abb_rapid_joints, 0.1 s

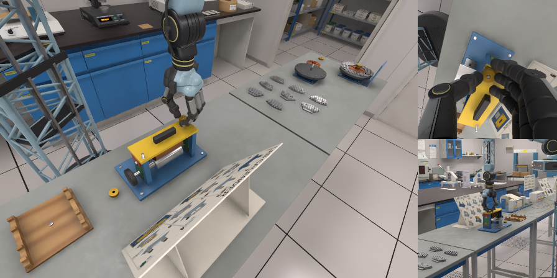R joints 4 57 -1 123 27 1 -20, 542 -44 182, -1 0 -100, 98 -19 -1, 20, tips 0 -20 174, 30 14 176, 0 24 178, -30 15 176. Torso joints 884. Camera 700 -562 626, -8 70 -71, 97 21 9
MoveAbsJ [4.4,57.1,-0.6,122.9,26.9,0.6,-20.5], vmax, fine, tool0;
g_MoveTo 20.4;
Set_thumb [0.0,-20.1,174.2];
Set_index [30.3,14.2,176.3];
Set_middle [0.0,23.6,178.2];
Set_ring [-30.3,15.3,175.9];
Set_torso [884.3];

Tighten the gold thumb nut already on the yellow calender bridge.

MoveAbsJ [4.8,57.2,-0.1,122.8,40.2,0.0,-6.4], vmax, fine, tool0;
g_MoveTo 5.2;
Set_thumb [0.0,-11.1,172.2];
Set_index [30.3,13.2,176.3];
Set_middle [0.0,13.6,175.2];
Set_ring [-30.3,15.2,176.0];
